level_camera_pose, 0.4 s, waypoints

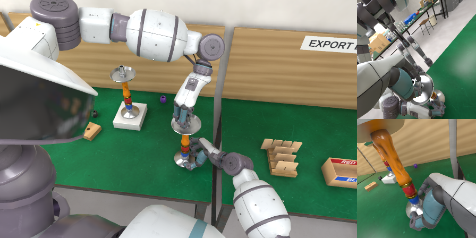R 38 844 579, -77 64 3, 3 -1 100, 37, tips 23 18 142, 22 98 144, 9 54 93. L 33 608 582, 2 100 0, 47 -1 88, 20, tips 22 -38 153, 34 -76 155, 9 -81 154. Base. Camera 865, 1 73 69, 100 -1 0
R510711395423564503503499600037t500500500i500500500m500500500 L508652396502600500547499588020t500500500i500500500m500500500 B500500500

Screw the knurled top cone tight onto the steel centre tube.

R509713394423564501502501600037t497501500i497500501 L509653396501600501597499524005t501489497i499507498m500506497
